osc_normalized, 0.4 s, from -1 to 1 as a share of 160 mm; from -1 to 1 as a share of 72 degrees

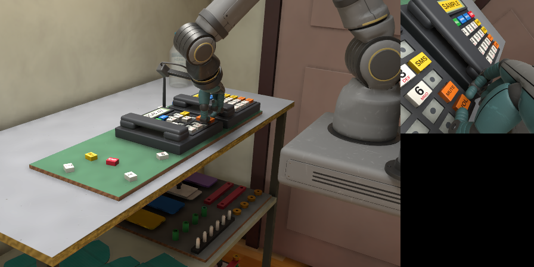R 358 134 746, 1 0 -100, 2 -100 0, 8, tips 14 25 89, 16 53 91, 6 38 53. Base. Camera -121 992 1094, 47 -80 -36, -85 -52 4

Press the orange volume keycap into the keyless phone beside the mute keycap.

[0.000, 0.000, 0.000, 0.000, 0.000, 0.000, 1.00, 0.000, 0.000, 0.000, 0.000, 0.000, 0.000, 0.000, 0.000, 0.000, 0.000, 0.000, 0.000]
